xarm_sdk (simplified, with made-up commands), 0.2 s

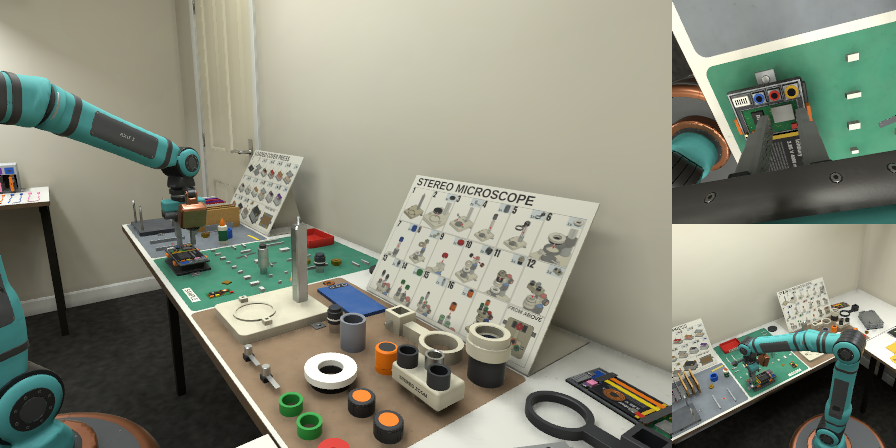R 530 -112 839, -1 1 -100, 73 -68 -1, 26. Base. Camera -507 -795 1182, 94 22 -24, 23 -97 0
arm.set_servo_cartesian([530.4, -111.6, 838.5, -179.4, 0.1, 47.2])
arm.set_gripper_position(200)
base.move(0.0, 0.0, 0.0)

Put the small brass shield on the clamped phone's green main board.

arm.set_servo_cartesian([499.6, -155.2, 844.7, -179.4, -0.2, 54.4])
base.move(0.0, -0.3, 0.0)
